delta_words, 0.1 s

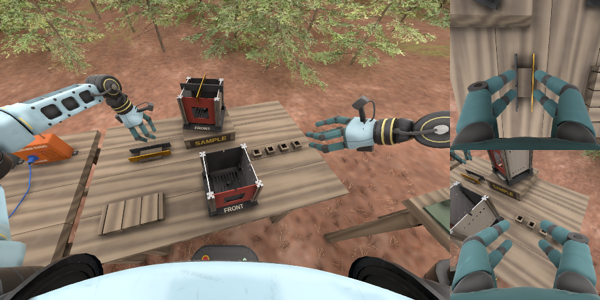R 283 341 316, -54 64 55, 71 0 70, 46, tips 19 -31 131, 19 31 131, -19 31 131, -19 -30 131. L -317 463 429, 20 98 4, 25 -1 -97, 28, tips 18 22 131, 19 -22 131, -19 -22 131, -19 22 131. Base. Camera 597, 0 80 60, 100 0 0

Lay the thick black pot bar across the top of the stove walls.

R right 0 open 1t500499500i500500500m500500500r500500500 L left 39 down 50 away 14 tipnear 1 tipleft 5 open 1t500500499i500500500m500500500r500501499
